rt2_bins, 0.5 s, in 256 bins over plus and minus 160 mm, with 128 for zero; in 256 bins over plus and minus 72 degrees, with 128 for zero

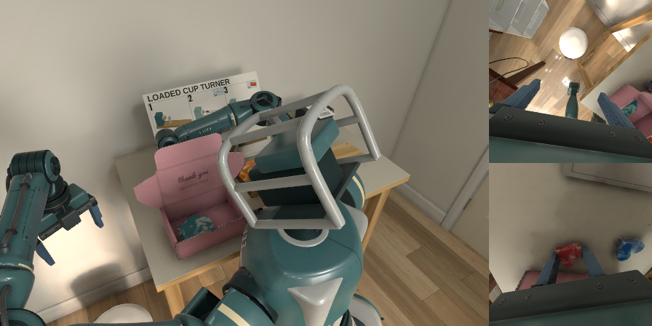R 457 -84 18, -17 1 -99, -12 -99 1, 43. L 448 250 174, 0 0 -100, 0 -100 0, 110. Base. Camera -105 392 756, 44 -63 -64, -82 -57 0

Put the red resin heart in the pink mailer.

0 144 133 185 128 122 150 177 128 128 128 128 128 128 0 128 128 128
